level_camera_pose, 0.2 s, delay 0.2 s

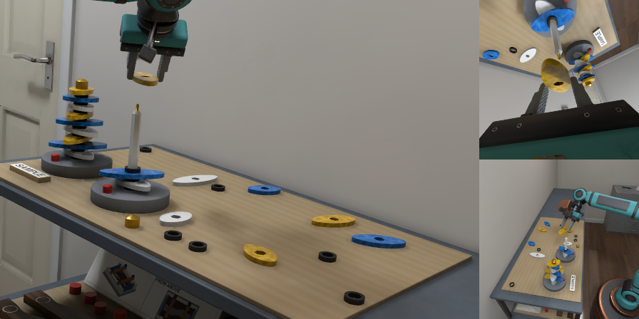R -156 159 1276, -16 77 62, -97 0 -25, 44. Base. Camera 417, 3 23 97, 99 -11 0
R461540569484577562403500475044 B500500500

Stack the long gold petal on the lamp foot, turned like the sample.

R459545568505576564400500509034
